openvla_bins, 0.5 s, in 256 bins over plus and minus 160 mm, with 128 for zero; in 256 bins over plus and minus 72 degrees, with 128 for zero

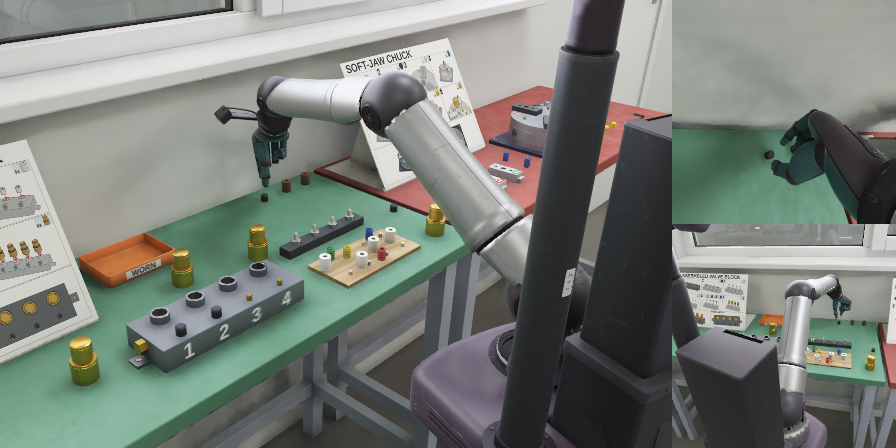R -155 -101 1511, -2 90 44, -24 -43 87, 14, tips 15 26 124, 15 68 126, 6 43 74, -10 40 66, -21 39 59. Base. Camera 644, 2 -90 -44

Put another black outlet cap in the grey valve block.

128 130 130 128 128 128 38 128 128 128 128 128 128 128 128 128 128 128 128 128 128 128 128 128 128
